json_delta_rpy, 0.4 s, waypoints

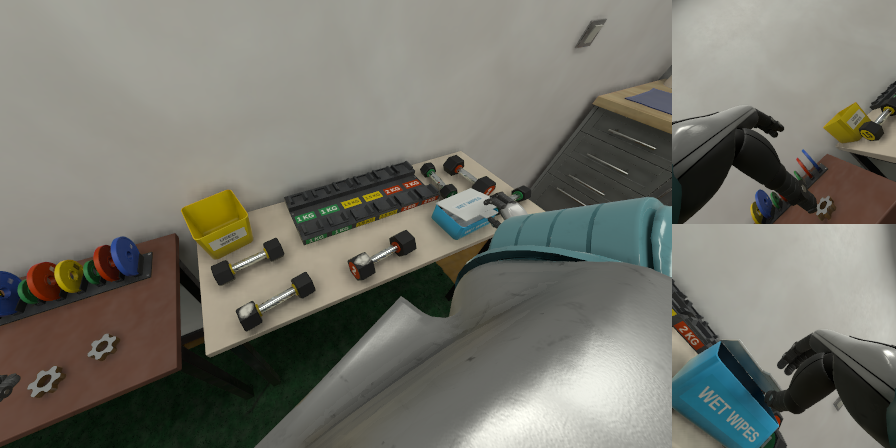R 161 -723 109, 63 -53 -57, 58 -16 80, 38, tips 15 20 124, 21 73 125, 4 73 125. L 421 261 187, 61 -43 -67, -55 38 -75, 96, tips 15 12 123, 21 -106 124, 4 -106 125. Base. Head -43 49. Camera 105 -53 622, 48 -45 -75, -68 -73 0

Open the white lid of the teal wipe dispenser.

{"right": {"position": {"x": 35.2, "y": -9.9, "z": 55.8}, "rotation": {"roll": 1.0, "pitch": 3.4, "yaw": 0.0}, "thumb": {"thumb_x": 0.2, "thumb_y": 0.5, "thumb_z": 0.1}, "index": {"index_x": 0.0, "index_y": -0.1, "index_z": 0.0}, "middle": {"middle_x": 0.0, "middle_y": -0.1, "middle_z": 0.0}}, "left": {"position": {"x": 0.1, "y": 0.1, "z": -0.4}}}
